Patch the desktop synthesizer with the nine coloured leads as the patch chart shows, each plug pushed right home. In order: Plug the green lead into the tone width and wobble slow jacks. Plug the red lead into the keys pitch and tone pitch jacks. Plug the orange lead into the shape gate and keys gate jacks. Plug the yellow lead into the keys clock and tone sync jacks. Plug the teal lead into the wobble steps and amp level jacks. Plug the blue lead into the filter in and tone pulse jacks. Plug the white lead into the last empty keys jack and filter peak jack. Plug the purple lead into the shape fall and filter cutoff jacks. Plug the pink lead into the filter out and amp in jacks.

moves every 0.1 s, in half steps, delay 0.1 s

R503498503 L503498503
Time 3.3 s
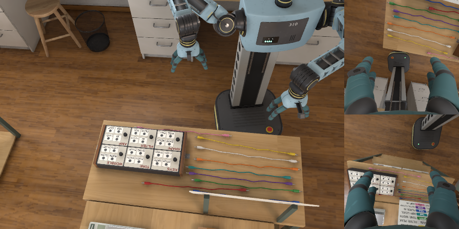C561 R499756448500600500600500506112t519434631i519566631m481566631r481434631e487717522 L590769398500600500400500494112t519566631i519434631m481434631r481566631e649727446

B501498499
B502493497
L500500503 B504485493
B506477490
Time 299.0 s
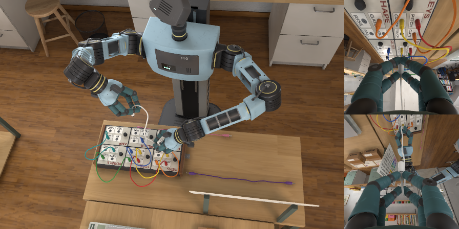C561 R452728382561577482530498595001t519491631i519508631m481506631r481494631e406734450 L466804382434574509487500401000t519503631i519492632m481489630r481508631e572756409

Lt500494496i500513493m500509496r500491495
Lt500506499i500501497m500499499r500502498
Lt500518501i500487499m500489501r500514501
Lt500521501i500482500m500485501r500518501
Lm500486501r500516501
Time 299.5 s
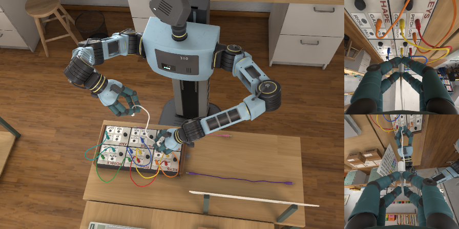C561 R452728382561577482530498595001t519491631i519508631m481506631r481494631e406734450 L466804382434574509487500401002t519510630i519491631m481487630r481511630e572756409

Li500490500m500492501r500509500
Lm500497500
hold
L500494503
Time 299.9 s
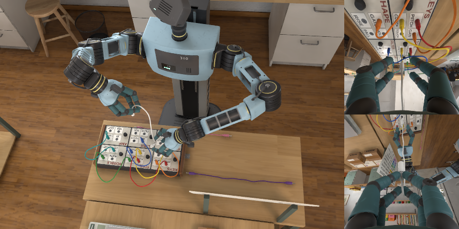C561 R452728382561577482530498595001t519491631i519508631m481506631r481494631e406734450 L466804382434574509487500401035t519525631i519475631m481474631r481526631e572756409

L494482503
L490472505500498500500
L487470505
L490476505
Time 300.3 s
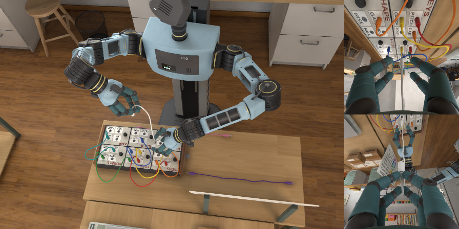C561 R453728382561577482530498595001t519491631i519508631m481506631r481494631e406734450 L465801382434574508487500401035t519526631i519474631m481474631r481526631e571755409

hold
L497492503
L500496503
hold
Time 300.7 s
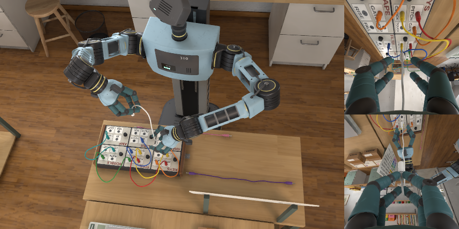C561 R452728382561577482530498595001t519491631i519508631m481506631r481494631e406734450 L464799382434574508488500401035t519526631i519474631m481474631r481526631e570754409

hold
hold
hold
hold
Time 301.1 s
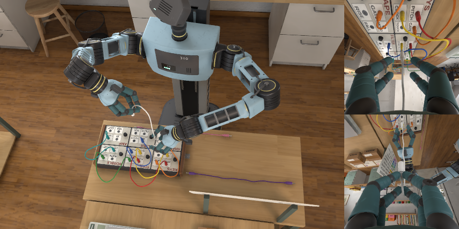C561 R452728382561577482530498595001t519491631i519508631m481506631r481494631e406734450 L464799382434574508488500401035t519526631i519474631m481474631r481526631e570754409

hold
hold
hold
hold
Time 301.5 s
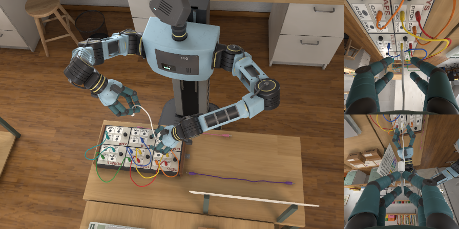C561 R452728382561577482530498595001t519491631i519508631m481506631r481494631e406734450 L464799382434574508488500401035t519526631i519474631m481474631r481526631e570754409

hold
hold
hold
hold
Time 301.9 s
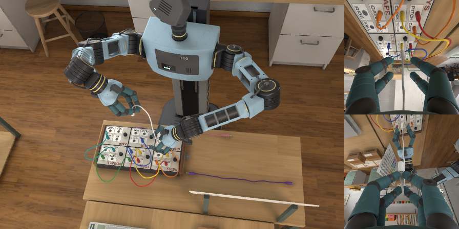C561 R452728382561577482530498595001t519491631i519508631m481506631r481494631e406734450 L464799382434574508488500401035t519526631i519474631m481474631r481526631e570754409

hold
hold
hold
hold
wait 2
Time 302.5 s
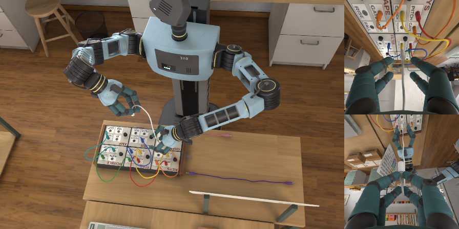C561 R452728382561577482530498595001t519491631i519508631m481506631r481494631e406734450 L464799382434574508488500401035t519526631i519474631m481474631r481526631e570754409

L501500501500500508500t500495500i500505500m500505500r500495500
L504500501502500518500
L504502501504502528500i500505500m500505500r500495500
L507504501506502535500t500497499i500503499m500503499
L508504500505500539500t500494498i500508498m500508498r500492498
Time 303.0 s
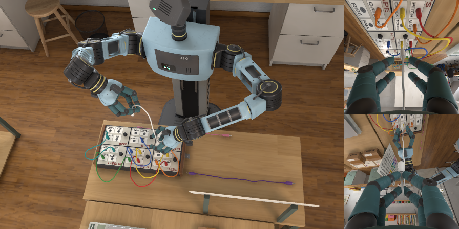C561 R452728382561577482530498595001t519491631i519508631m481506631r481494631e406734450 L464799382428569509487500401026t519521631i519478631m481478631r481522631e573757409

L508504500505500539500t499500500i500501500m500501500r500499500
L506502500504500534500t500501501
L504502501503500527500
L501502501504500517500
